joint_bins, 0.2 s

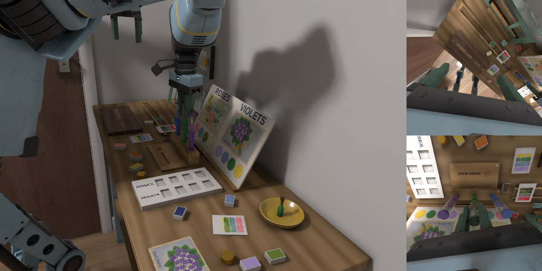R joints -32 120 28 122 92 -58 -109, 384 -348 144, 0 0 -100, 33 94 0, 19. L joints 115 11 -80 81 -86 102 -109, 499 14 321, 0 0 -100, 0 -100 0, 110. Torso joints 465. Base. Camera -281 -859 443, 76 50 -41, 57 -82 4

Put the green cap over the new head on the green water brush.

123 130 127 126 124 133 130 22 128 128 128 128 128 128 128 255 128 128 128 128
